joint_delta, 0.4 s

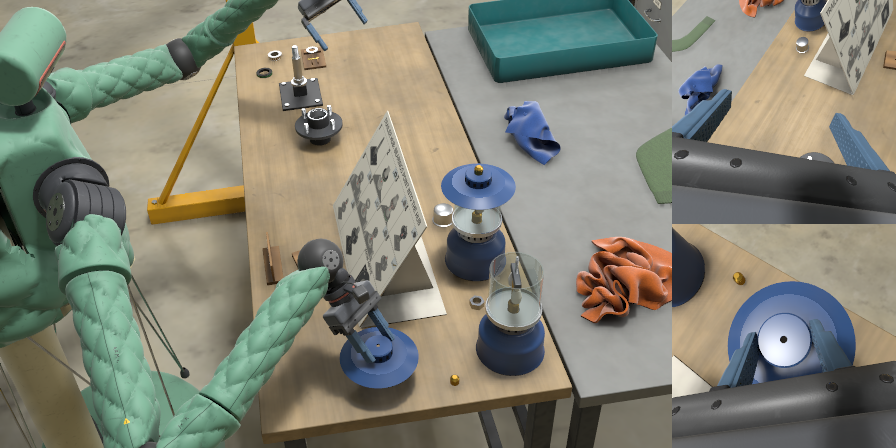R joints -36 65 42 133 -142 104 83, 478 -686 92, 23 -56 -79, -92 -38 0, 56. L joints 70 28 -39 98 -92 84 -40, 838 29 351, 19 -72 -66, -95 3 -31, 110. Torso joints 629. Camera -62 -1667 1388, 33 68 -65, 86 -50 -8

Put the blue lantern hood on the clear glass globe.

R499500501503496501500494
